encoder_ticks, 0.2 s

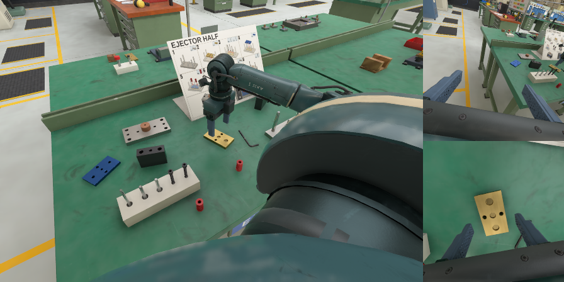R joints 29 66 -25 98 -110 98 10, 422 -439 62, 0 0 -100, 12 -99 1, 76. L joints -30 31 76 133 -66 83 -35, 278 390 265, 79 -53 -32, -56 -83 0, 110. Torso joints 388. Base. Head -46 45. Camera 86 -58 498, 49 -50 -71, -72 -70 0
2379,2798,1760,3157,791,3166,2163,76,1704,2396,2912,3562,1292,2990,1649,110,388,0,0,2048,1528,2561

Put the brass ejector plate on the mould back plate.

2369,2796,1756,3156,784,3150,2162,76,1704,2396,2912,3562,1292,2990,1648,110,388,0,0,2048,1529,2561
